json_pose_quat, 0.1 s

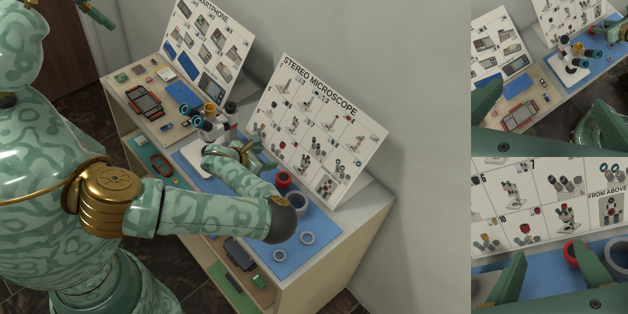R 526 -267 147, 78 -20 -59, -25 -97 0, 58. L 453 175 496, 40 -46 -80, -85 -50 -14, 110. Base. Camera -123 -657 1139, 48 37 -80, 61 -79 0
{"right": {"position": [0.526, -0.267, 0.147], "rotation": [0.058, 0.884, -0.114, 0.449], "gripper": 0.058}, "left": {"position": [0.453, 0.175, 0.496], "rotation": [0.098, 0.812, -0.488, 0.305], "gripper": 0.110}, "base": [0.000, 0.000, 0.000]}

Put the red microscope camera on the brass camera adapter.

{"right": {"position": [0.530, -0.290, 0.116], "rotation": [0.086, 0.872, -0.169, 0.451]}}
